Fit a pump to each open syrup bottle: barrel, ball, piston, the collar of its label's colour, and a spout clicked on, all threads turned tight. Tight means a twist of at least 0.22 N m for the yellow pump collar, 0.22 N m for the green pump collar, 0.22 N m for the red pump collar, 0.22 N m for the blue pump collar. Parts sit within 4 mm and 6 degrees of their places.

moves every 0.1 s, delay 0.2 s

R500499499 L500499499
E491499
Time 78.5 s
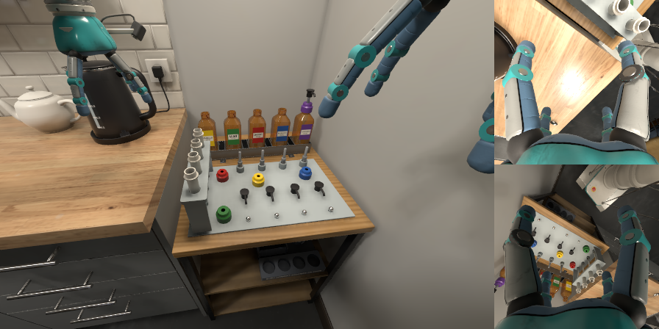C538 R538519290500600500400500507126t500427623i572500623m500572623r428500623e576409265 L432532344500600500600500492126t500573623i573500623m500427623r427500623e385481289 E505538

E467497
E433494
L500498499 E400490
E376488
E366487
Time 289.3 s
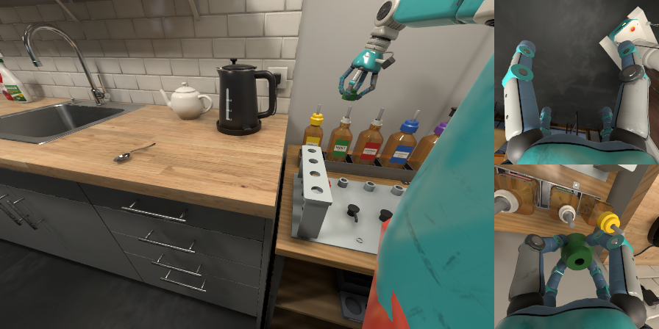C533 R590536412478597506431480569038t500475623i526500622m500526622r475500622e603484337 L369534244500600500568500574126t500573623i573500623m500427623r427500623e383482173 E453533

R501524488500500499500t500518492i476499489m500475489r525499488
R500524494499500499500t500517492i476499489m500476489r524499488
R500520498i477499490m500477490r523499489
R500517500t500516493i477499490r523499489
R501517500i478499490r523499489
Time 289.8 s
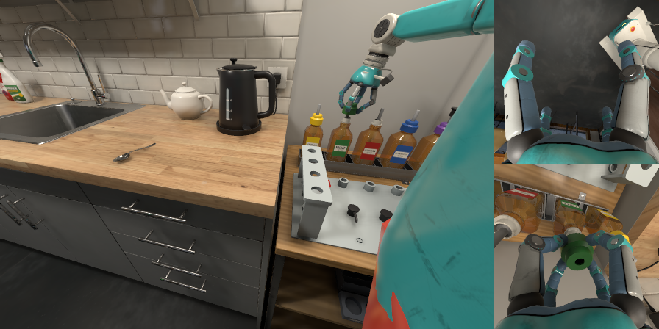C533 R591547406482598505430483569038t500475623i526500622m500526622r475500623e610486332 L369534244500600500568500574126t500573623i573500623m500427623r427500623e383482173 E453533

R501515500
R500512500t500512495i483499493m500483494r517499493
R500505500t500504498i494500498m500494498r506500498
Rt500499500i501500500m500501500r499500500
Rt500498500i502500500m500502500r498500500
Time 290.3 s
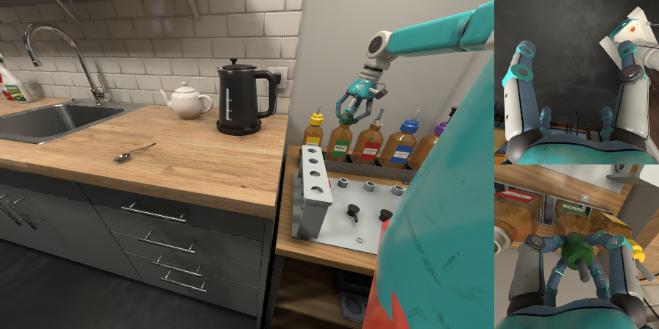C533 R591555406482598505430484569038t500475623i526500622m500527623r475500623e608492332 L369534244500600500568500574126t500573623i573500623m500427623r427500623e383482173 E453533

Rt500497500i503500500m500503500r497500500
Rt500496500i504500500m500503500r496500500
Rt500495500i505500500m500504500r495500500
hold
hold
hold
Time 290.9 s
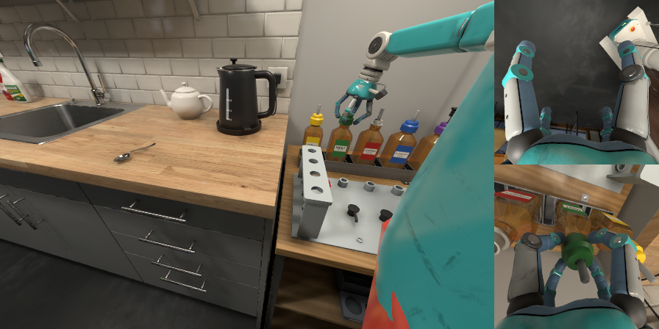C533 R591555406482598505430484569048t500470623i531500623m500531623r470500623e608492332 L369534244500600500568500574126t500573623i573500623m500427623r427500623e383482173 E453533

R500499499501497500500r499500500
R500499499503482498500
R500499500505466495500
R500498500505458494500
R500499500505456494500
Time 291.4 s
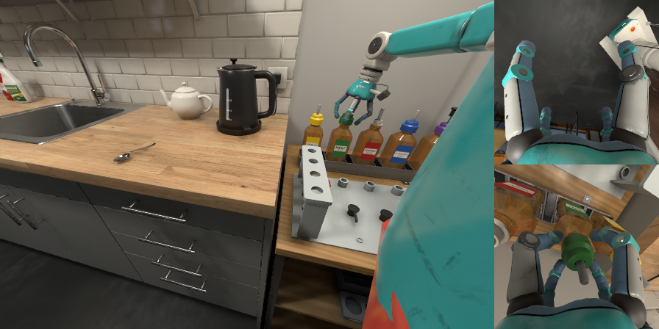C533 R591555406484598505418483555052t500467623i533500623m500533623r467500623e608492332 L369534244500600500568500574126t500573623i573500623m500427623r427500623e383482173 E453533

R500499500504456495500
R500499499503456495500
R500499499503456495500
R500499500503456495500
R501498500502456495500
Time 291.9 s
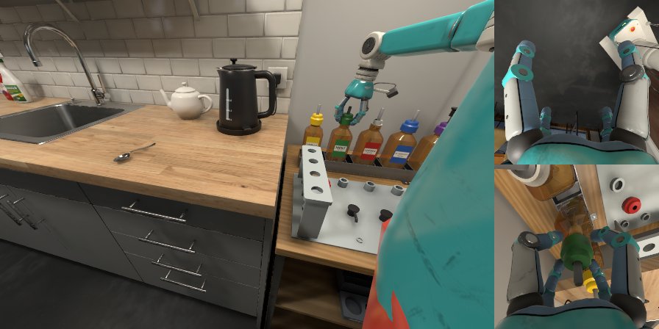C533 R591556406490600502403491477052t500467623i533500623m500533623r467500623e606492334 L369534244500600500568500574126t500573623i573500623m500427623r427500623e383482173 E453533

R501498499501456495500t500503500i497500500m500496500r504500500
R500499500500456496500t500504500i496500500m500495500r505500500
R500499500500459496500m500495500
R500499500500474498500t500504500i496500500m500495500r505500500
Rt500504500i496500500m500495500r505500500
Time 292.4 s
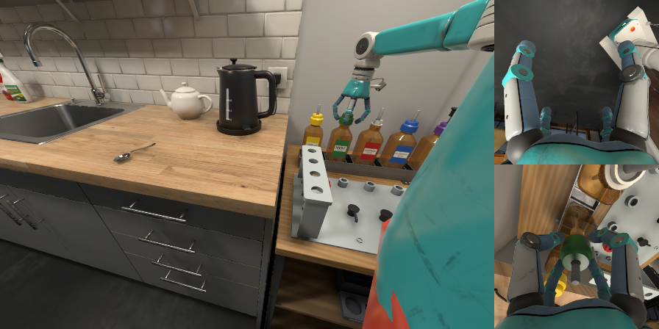C533 R591556406498600500451499413046t500470623i531500623m500530623r470500623e604491335 L369534244500600500568500574126t500573623i573500623m500427623r427500623e383482173 E453533

Ri496500500m500499500r500500501
R501499499t500499501i496500501r499500500
R501499499500504500500t500499500i501500500m500498499r502500499
R500499499500523500500t500506498i493500497m500489496r512500496e501497499
R500499500500544500500t500513495i484500493m500480492r520500492
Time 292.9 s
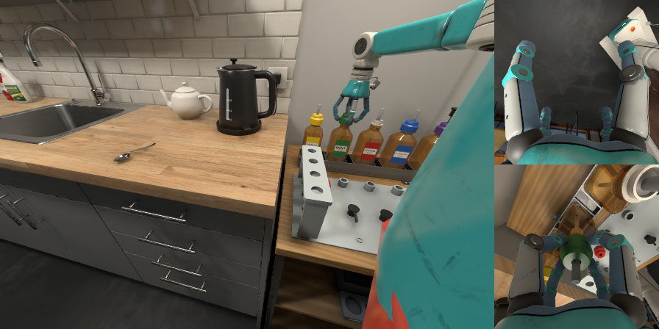C533 R591555406499600500464499407042t500472623i527500623m500528624r471500624e603491336 L369534244500600500568500574126t500573623i573500623m500427623r427500623e383482173 E453533

R501499500500554500500t500517493i478500490m500476489r524500489
R500499499500556500500m500478490
R500499499500556500500r522500490
R500498499500556500500
R500498499500556500500
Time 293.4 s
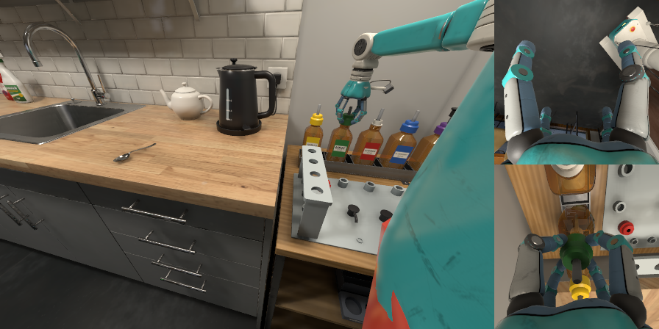C533 R590556406499600500406500465037t500474623i525500622m500525622r475500622e603491336 L369535244500600500568500574126t500573623i573500623m500427623r427500623e383482173 E453533

R500499500500556500500
R501499500500556500500
R501498499500556501500
R501498499500556501500e501499500
R500499499500555500500
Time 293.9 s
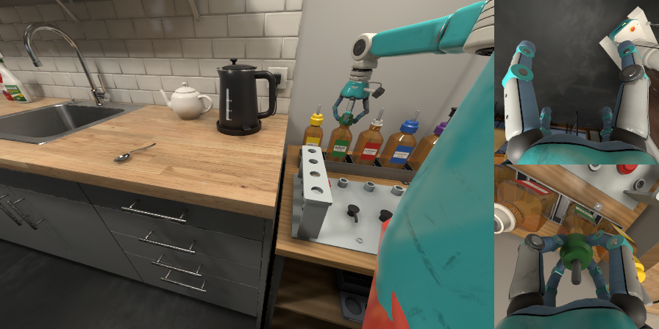C533 R590556406500600500422500563037t500474623i525500622m500525622r475500622e603493336 L369535244500600500568500574126t500573623i573500623m500427623r427500623e383482173 E453533

R500499499500555500500
R500498499500556500500
R501498499500557500500
R501499500500556500500
R500499500500556500500
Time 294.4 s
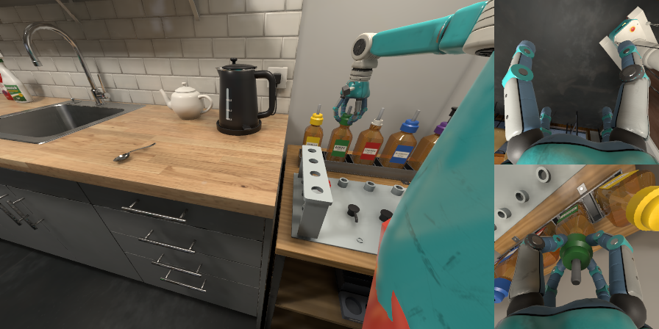C533 R590556406500600500514500599037t500474623i525500622m500525622r475500622e603493335 L369534244500600500568500574126t500573623i573500623m500427623r427500623e383482173 E453533

R500498499500556500500
R500498499500556501500
R500498499501556500500e501499500
R500498500500556500500
R500498500500556500500
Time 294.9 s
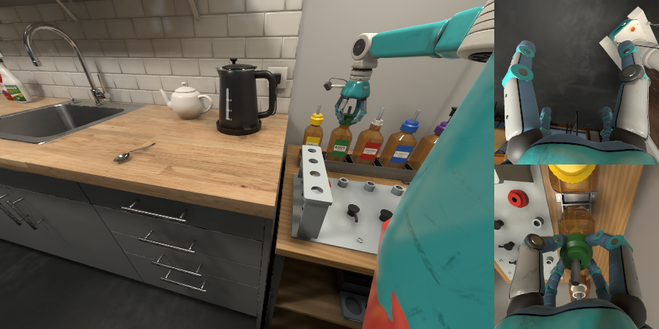C533 R590556406500600499593500538037t500474623i525500622m500525622r475500622e602495335 L369534244500600500568500574126t500573623i573500623m500427623r427500623e383482173 E453533

R500498499500556500500
R500498499500555500500t500512495i484499494m501484493r517499493
R500498499500556500500t500504498i494500498m500494498r506500498
R500498500500549500500t500499500i501500500m500501500r499500500
R500498499500511500500t500498500i502500500m500502500r498500500
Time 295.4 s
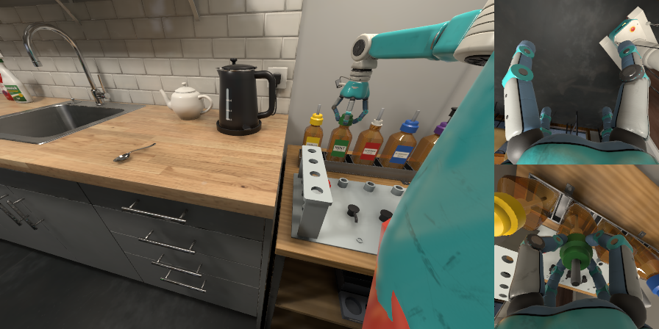C533 R590556406500600499580500440037t500474623i525500622m500525622r475500622e602496335 L369534244500600500568500574126t500573623i573500623m500427623r427500623e383482173 E453533

R500499499501470500500t500497500i503500500m500503500r497500500
R501499499501449500500t500496500i503500500m500504500r496500500
R501499500500445500500t500495500i505500500m500506500r495500500
R501499500500446500500
R501499499500446500500
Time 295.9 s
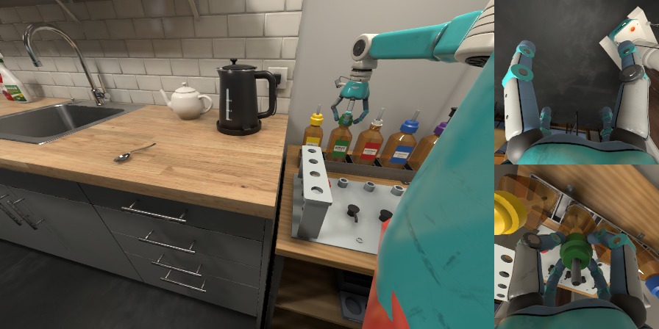C533 R590556406500600500591500459046t500470623i529500623m500529623r470500623e602497335 L369534244500600500568500574126t500573623i573500623m500427623r427500623e383482173 E453533

R501499499500446500500
R501499499500446500500e501494502
R500499500500445500500
R500498500500445500500
R500499499500445500500
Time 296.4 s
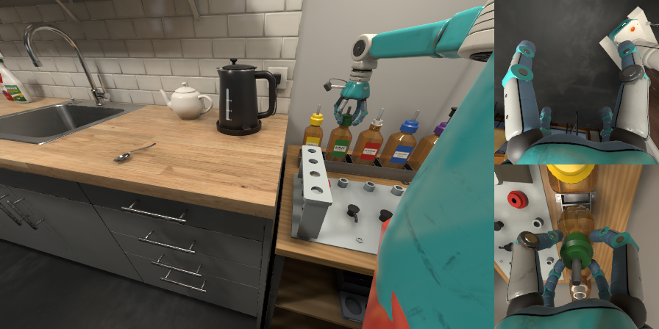C533 R590556406500600500584500555053t500467623i533500623m500533623r467500623e602495335 L369534244500600500568500574126t500573623i573500623m500427623r427500623e383482173 E453533

R501499499500446500500
R501499499500446500500
R501499500500446500500
R501499499500445500500
R500498499500446500500
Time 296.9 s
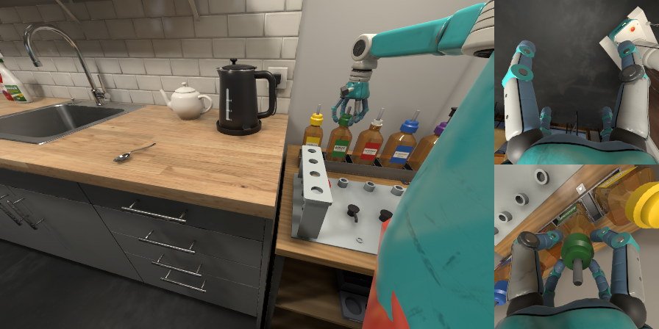C533 R590556406500600500498500600053t500467623i533500623m500533623r467500623e603493336 L369534244500600500568500574126t500573623i573500623m500427623r427500623e383482173 E453533

R500498500501446500500
R501499500501445500500
R501499499500446500500
R500499499500446499500
R500499500500446499500
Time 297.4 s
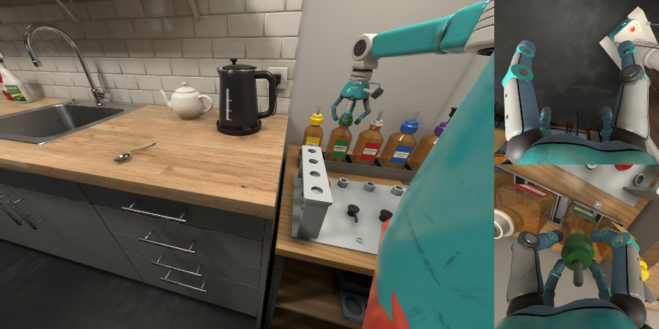C533 R590556406499600501414499551053t500467623i533500623m500533623r467500623e603493335 L369534244500600500568500574126t500573623i573500623m500427623r427500623e383482173 E453533

R501499500500446500500
R501499499500445500500
R501499499500445500500e500496502
R500499499500445500500
R500498500500446500500t500503500i497500500m500497500r504500500
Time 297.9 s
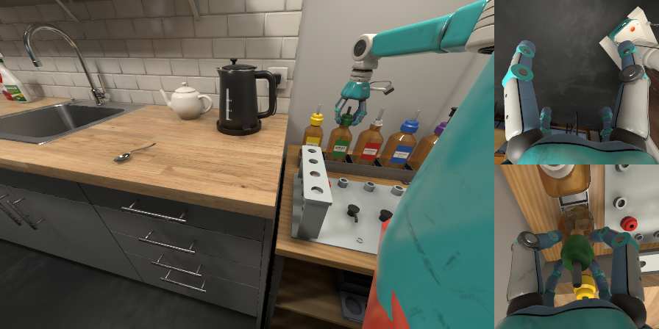C533 R590557406499600500411500454053t500467623i533500623m500533623r467500623e603492336 L369534244500600500568500574126t500573623i573500623m500427623r427500623e383482173 E453533

R501498500500446500500t500504500i496500500m500496500
R501499500500449500500t500504500r504500500
R500499499500468500500t500504500i496500500m500496500r504500500
R500499499500488500500t500504500i496500500m500496500r502500500
Rt500504500m500496500r499500500
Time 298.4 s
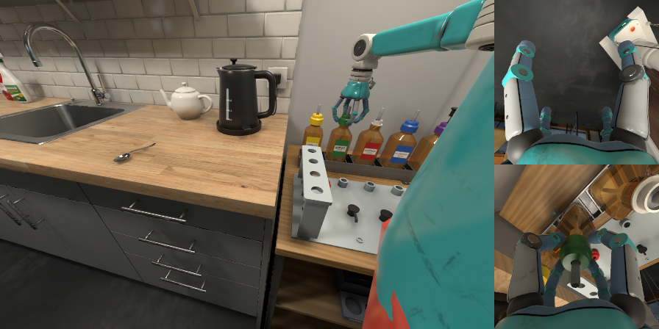C533 R590556406499600500485500401046t500471623i530500623m500530623r470500623e603491336 L369534244500600500568500574126t500573623i573500623m500427623r427500623e383482173 E453533

Rt500499500i496500500m500496500
Ri496500500m500496500
R501499499500504500500i499500500m500501500
R500499500501523500500t500507498i493500497m500492497r509500497
R500499500501543500500t500514496i484500494m500484494r518500494
R500499500500552500500t500518493i478500490m500477490r524500490
